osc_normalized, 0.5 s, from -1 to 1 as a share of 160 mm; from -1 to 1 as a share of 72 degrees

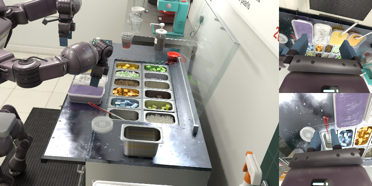R 737 -178 163, -20 0 -98, 2 100 -1, 30. L 554 57 262, 0 0 -100, 0 100 0, 94. Camera 892 -1424 880, 4 85 -52, 100 1 10

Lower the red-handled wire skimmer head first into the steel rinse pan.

[-0.005, 0.000, 0.007, 0.000, 0.000, 0.000, 0.35, 0.000, 0.000, 0.000, 0.000, 0.000, 0.000, -1.00]
